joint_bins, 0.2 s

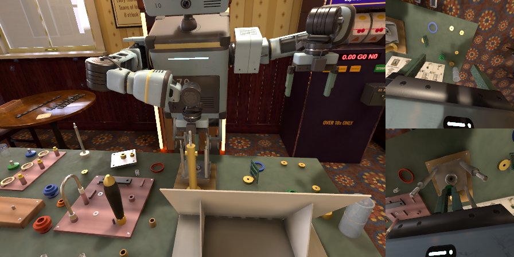R joints 112 7 -103 102 -91 77 -84, 385 40 913, 0 0 -100, 2 100 0, 10. L joints 8 100 32 121 108 -100 37, 348 420 1113, 0 0 -100, 0 100 0, 110. Torso joints 453. Base. Camera 1042 137 1346, -87 -13 -47, -12 99 -5

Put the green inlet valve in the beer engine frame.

127 125 129 124 129 128 125 1 128 128 128 128 128 128 128 255 128 128 128 128
